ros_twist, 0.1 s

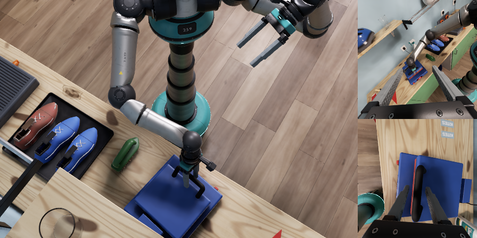R 544 -84 1021, 35 -5 -94, 57 -78 25, 44. L 304 125 1450, 28 -77 -57, -94 -11 -31, 80. Camera 804 -188 2329, -36 8 -93, 21 98 0

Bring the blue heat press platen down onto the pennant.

right_twist: {linear: {x: -0.035, y: 0.003, z: 0.079}, angular: {x: 0.00, y: 0.00, z: 0.00}}
right_gripper: {position: 0.044}
left_twist: {linear: {x: 0.000, y: 0.000, z: 0.000}, angular: {x: 0.00, y: 0.00, z: 0.00}}
left_gripper: {position: 0.080}
